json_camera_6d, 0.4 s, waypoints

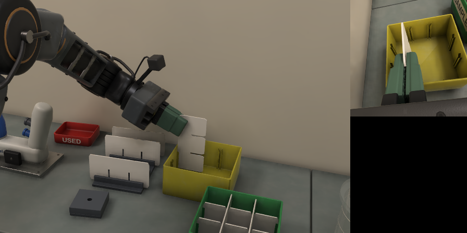R 8 16 810, 85 53 -6, -30 39 -87, 1. Base. Camera 467, 4 -91 -42
{"arm": {"position": [0.008, 0.016, 0.810], "rotation": [0.436, -0.758, -0.485, -0.300, 0.386, -0.873], "gripper": 0.001}, "base": [0.000, 0.000, 0.000]}

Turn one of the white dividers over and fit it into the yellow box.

{"arm": {"position": [0.006, 0.023, 0.814], "rotation": [0.437, -0.758, -0.484, -0.299, 0.385, -0.873], "gripper": 0.028}, "base": [0.000, 0.000, 0.000]}
